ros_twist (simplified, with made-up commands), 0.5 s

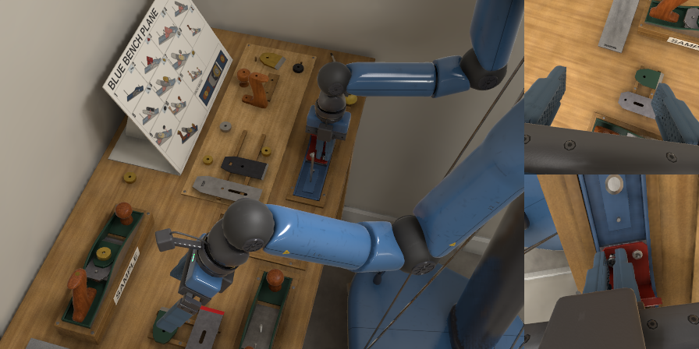R 365 -165 39, 3 12 -99, 98 -22 0, 10. L 629 362 290, 55 15 -82, -5 -98 -20, 94. Base. Camera 455 839 1269, 4 -60 -80, -100 -6 0

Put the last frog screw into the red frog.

right_twist: {linear: {x: 0.001, y: 0.000, z: -0.015}, angular: {x: 0.00, y: 0.00, z: 0.00}}
right_gripper: {position: 0.007}
left_twist: {linear: {x: 0.000, y: 0.000, z: 0.000}, angular: {x: 0.00, y: 0.00, z: 0.00}}
left_gripper: {position: 0.094}
cmd_vel: {linear: {x: 0.000, y: 0.000}, angular: {z: 0.000}}
